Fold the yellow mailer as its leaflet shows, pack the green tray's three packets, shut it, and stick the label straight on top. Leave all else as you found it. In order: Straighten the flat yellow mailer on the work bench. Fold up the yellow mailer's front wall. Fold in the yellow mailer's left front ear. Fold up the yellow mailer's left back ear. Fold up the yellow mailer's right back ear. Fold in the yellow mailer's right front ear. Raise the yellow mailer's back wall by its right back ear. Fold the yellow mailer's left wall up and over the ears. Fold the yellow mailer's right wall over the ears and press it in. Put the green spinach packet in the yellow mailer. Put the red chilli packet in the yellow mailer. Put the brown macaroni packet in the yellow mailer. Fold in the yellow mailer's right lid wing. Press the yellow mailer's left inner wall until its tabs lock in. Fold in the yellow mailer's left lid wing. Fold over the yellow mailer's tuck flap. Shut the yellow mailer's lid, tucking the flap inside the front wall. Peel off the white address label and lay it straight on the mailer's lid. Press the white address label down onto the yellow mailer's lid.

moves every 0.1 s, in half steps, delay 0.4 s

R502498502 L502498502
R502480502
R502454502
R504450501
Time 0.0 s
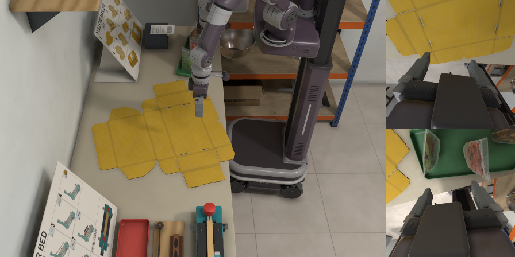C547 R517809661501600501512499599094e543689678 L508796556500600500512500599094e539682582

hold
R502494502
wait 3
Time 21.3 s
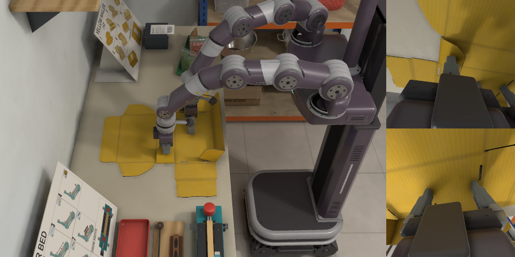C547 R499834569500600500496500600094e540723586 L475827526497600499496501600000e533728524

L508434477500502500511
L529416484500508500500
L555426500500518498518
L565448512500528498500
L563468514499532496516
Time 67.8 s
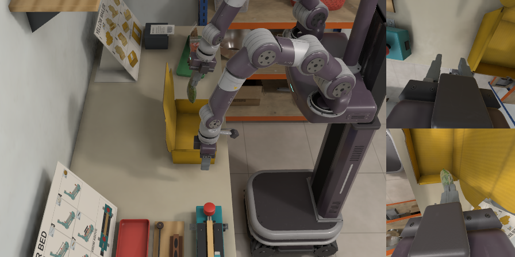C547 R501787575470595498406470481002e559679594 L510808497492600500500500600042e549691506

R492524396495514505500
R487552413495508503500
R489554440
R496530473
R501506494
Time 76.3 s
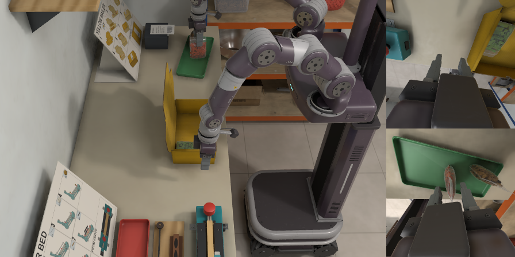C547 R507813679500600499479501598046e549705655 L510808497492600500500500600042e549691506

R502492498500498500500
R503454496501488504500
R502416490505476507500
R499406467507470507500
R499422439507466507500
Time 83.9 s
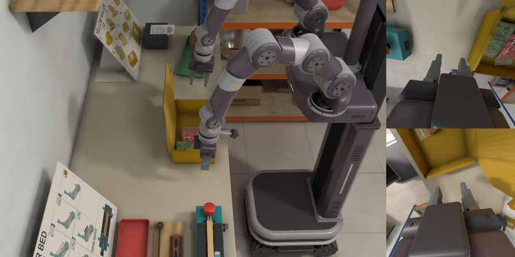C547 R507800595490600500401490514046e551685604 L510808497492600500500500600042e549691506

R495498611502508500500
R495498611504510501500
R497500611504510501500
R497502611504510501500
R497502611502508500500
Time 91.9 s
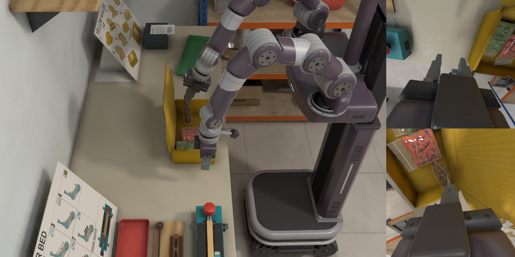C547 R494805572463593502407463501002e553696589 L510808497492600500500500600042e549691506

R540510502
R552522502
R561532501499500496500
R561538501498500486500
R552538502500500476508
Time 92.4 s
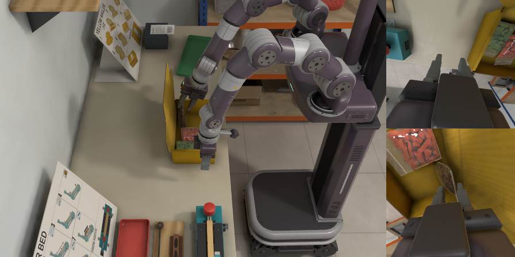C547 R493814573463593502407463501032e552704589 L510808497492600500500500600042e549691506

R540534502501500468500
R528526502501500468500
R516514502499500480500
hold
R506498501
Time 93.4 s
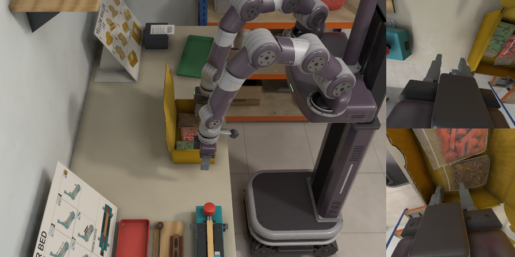C547 R511825573486599502401486501040e546705585 L510808497492600500500500600042e549691506

R503498505
hold
hold
hold
R499466504495512503496 L502498539501500496500
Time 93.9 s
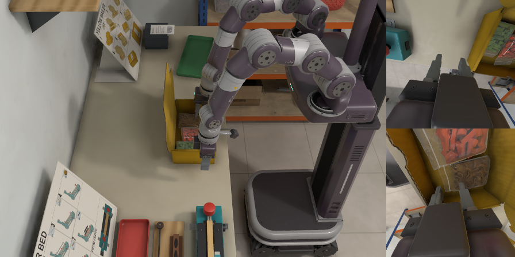C547 R511826573486599502401486501040e546705585 L510808497492600500500500600042e549691506

R497432508493526507491 L504498576499500492500
R494420513491534509500 L506502594500500490500
R495428521489534506494 L504512588501500492500
R489442531487534504500 L503544559501500494500
R484458540486534502494 L504568527
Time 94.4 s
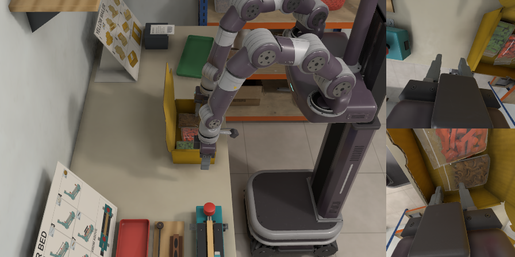C547 R511823573485599501401485504035e546703586 L510808500493600500500500600042e548691508

R478474551484532500500 L503558509
R475484559484530500494 L502530502502500500482
R476488563482530499500 L502510500
R476488563482532499496 L502502500500500502463
R474486563482530499500
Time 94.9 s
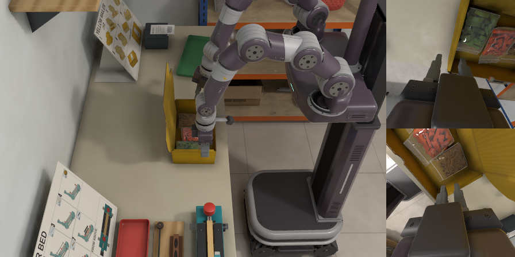C547 R508807580479598496408482535019e551689594 L510817517500600499500501600042e543698519

R474488561482530499500
R469488556482532501500
R462488547484532501492
R452492533488532502500 L502502500
R442494519489534504500 L502508500
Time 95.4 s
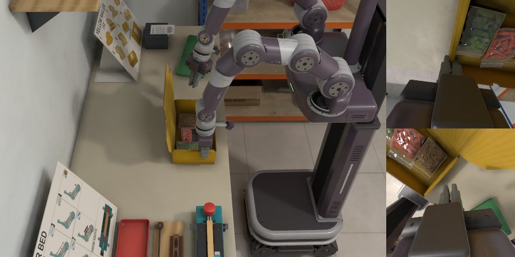C547 R501803595478597486422491561007e549688608 L510821517500600500500500600008e542701519

R430494505491534507500 L502512500
R427496499493532507500 L502516500
R450500494497522504500 L502518500
hold
R496498497
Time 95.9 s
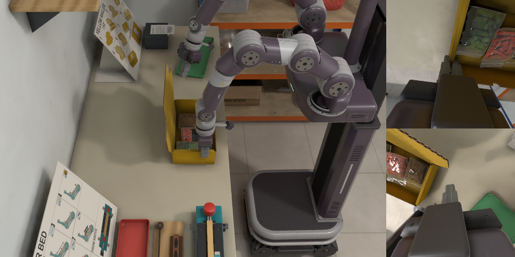C547 R489801606472594480443500582000e547691617 L510821517500600500500500600008e542701519

hold
R501498494
R504498474498498502500
R509500457496498501500
R518500464496500499500
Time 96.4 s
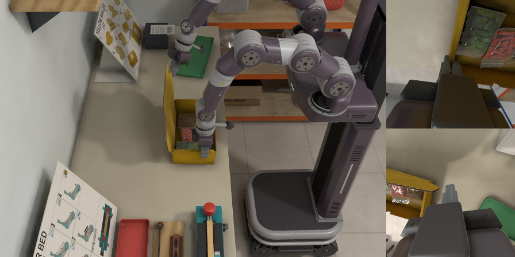C547 R479801605466593483457501590000e543695616 L510821517500600499500501600008e541702519

R529500482496502499500
R537502485496504499500
R539502482496506497500
R538502478492516497500
R537502473486526496500
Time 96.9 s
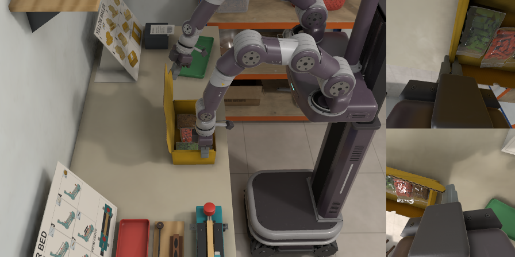C547 R481801600465592481457503590000e544694614 L510821517500600499499501600008e541702519

R535502471485532496500
R531504468483532493500
R525506468485528494500
R521508471487524494500
R518508473487522494500
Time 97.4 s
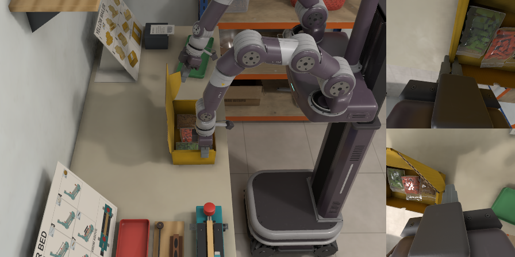C547 R490801596464591479468509594000e551691612 L510821517500600499499501600008e541702519

R517508470487520494500
R506506460488514496500
R493502452492504499500
R479500452494500499500
R466500456
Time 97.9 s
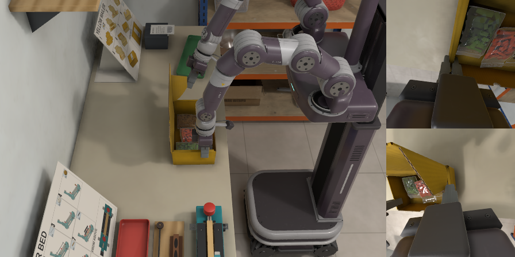C547 R497802589462590477494522597000e556692608 L510821517500600499499501600008e541702519

R455500467
R445500477
R443498487
R448498494
R464496498
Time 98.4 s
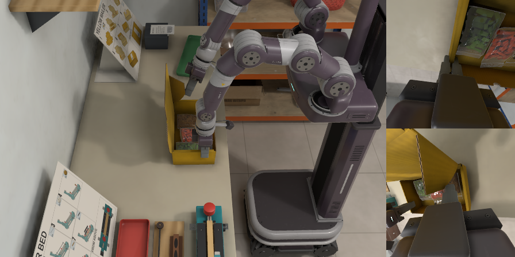C547 R494803578462589474500529596000e553694603 L510821517500600499499501600008e541702519

R482496501
R510496502
R534498505
R554500515
R561502526 L502516500502504498532
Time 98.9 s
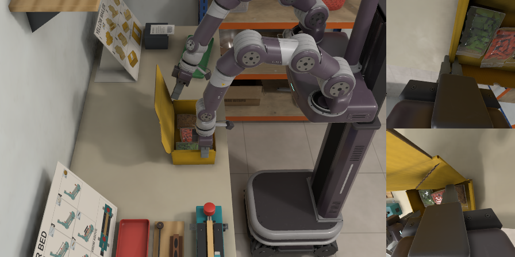C547 R482803574463589474500528596000e544696600 L510821517499600500499500600008e541702519

R555502539502500500500 L502512500
R545502548507498497510 L502504500
R548504544510494485500 L502490502
R556506533516490476519 L504486501500500502500
R554510519516490472500 L504466499503500507500
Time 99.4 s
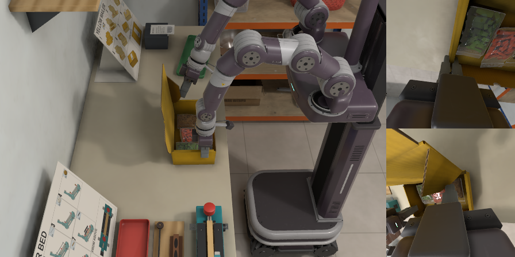C547 R491803577462589473500529596000e551695602 L510821517500600500499500600014e541702519

R547514509518494473500 L501440496507500509500
R546520501518496473515 L494430487508506513489
R545528497523498471500 L483438469505516517500
R537542496524502473505 L471452455503524519488
R523568495519502483500 L464468446501528518500
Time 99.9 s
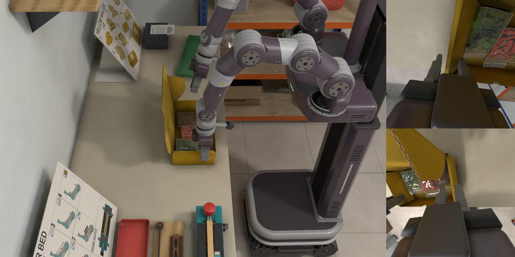C547 R503804586475595480498520598022e549687604 L510819517498600501500499600040e543699519

R515580494512502490500 L460476445501530516491
R509558497 L456480447499532518500
R504526501500500500482 L447480451499530520493
L433482461501526520500
R504500501500500500460 L417486477503522519500
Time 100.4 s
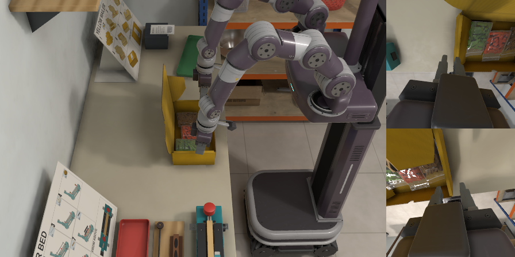C547 R512813586497600498500502600042e544694596 L505805508484599507516496599018e550689511

R500500500500500500476 L402492493503514517500
L412498504504508513500
L450498506
R502502502
R504506503
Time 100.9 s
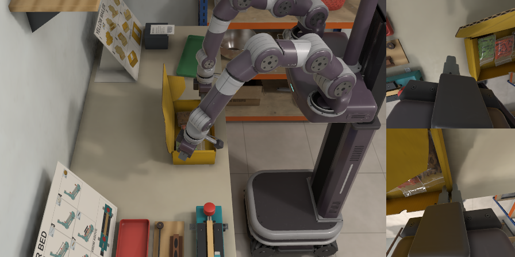C547 R513821585500600500500500600009e541700594 L488801497471595514540499591000e549694503

R504512503
R504516503
R504520503
hold
hold
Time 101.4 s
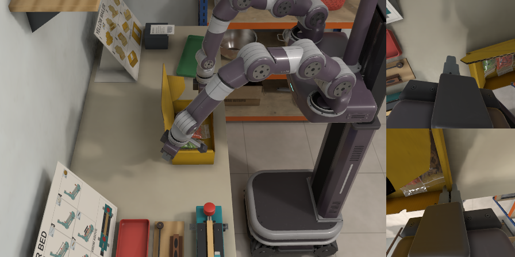C547 R512821585500600500499500600008e541701594 L476800497467593517544500590000e545700502

hold
hold
L497498504
L497498506
hold
hold
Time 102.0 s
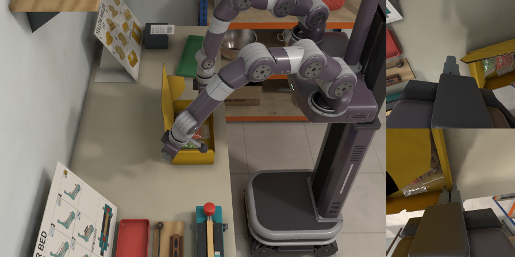C547 R512821585500600500499500600008e541701594 L477800497466593517544500590000e545700503

hold
L545500495497494493500
L588502494494488485514
L589502512495480481500
L565508537497472479516
L542512555499468480500
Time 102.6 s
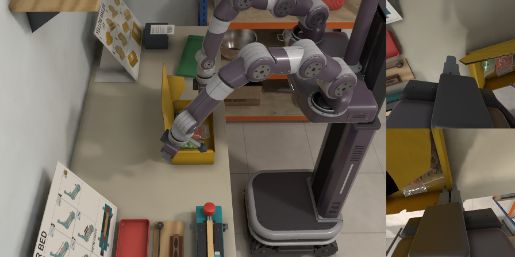C547 R512821585500600500499500600008e541701594 L476800498466593517544500590000e545700503

L529514563499466480514
L522518566499466480500
L518528564499468482504
L509556556494474485500
L499578546492484487489
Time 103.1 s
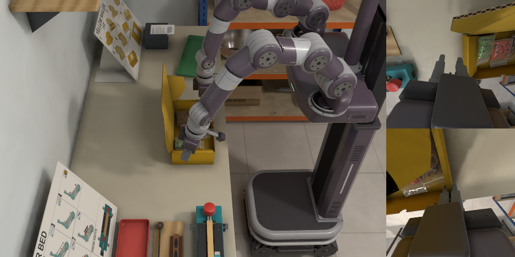C547 R512821585499600500499500600008e541701594 L494802503478597509525497597028e548692508

L497576530495494493500
L498556514498498502489
L500538502499500508500
L500530500500500510494
L500532498501500508500
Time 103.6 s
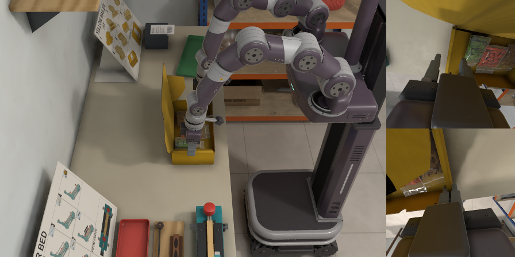C547 R512821585499600500499500600008e541701594 L497814518492600501500499600038e542700519

L502540498501500506495
L501544496502500512500
L499546496501500520500
R494502499 L496504499501500494500
hold
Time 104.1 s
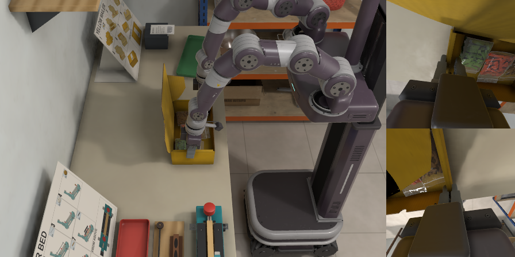C547 R512821585499600500499500600008e540701594 L497821519487599499499501600022e540706521

hold
hold
L504504503500500502500
hold
L504504501
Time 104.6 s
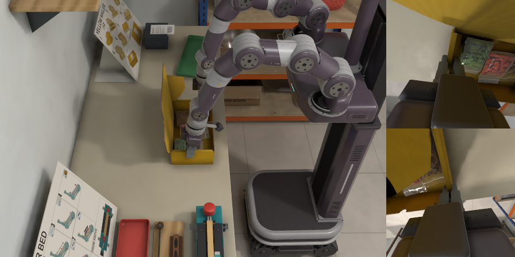C547 R511822585499600500500500600008e541701594 L495821518485599498499502600018e540705520

hold
hold
hold
hold
L504508499502500502514
L505514497
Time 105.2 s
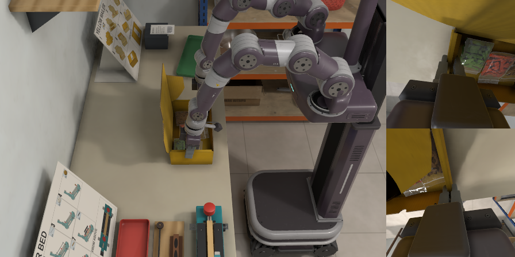C547 R511822585499600500499500600008e541701594 L495821518485599498499502600018e540705520

L502522498
L501522504
L501522506
L501518504500500502493
L502510502
L502502500501500504490
